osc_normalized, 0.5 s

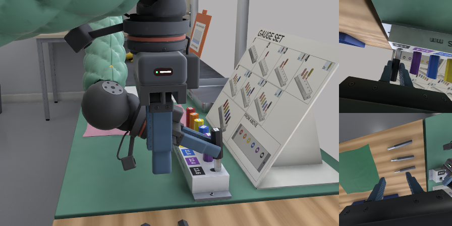R 717 -635 182, 0 0 -100, -5 100 0, 55. L 831 -411 86, 92 -9 -39, 9 100 0, 20. Base. Camera 692 -1043 362, 9 95 -31, 100 -10 0

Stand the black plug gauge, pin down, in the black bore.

[0.000, 0.000, 0.000, 0.000, 0.000, 0.000, -0.01, -0.018, 0.001, 0.001, 0.000, 0.000, 0.000, 1.00, 0.000, 0.000, 0.000]
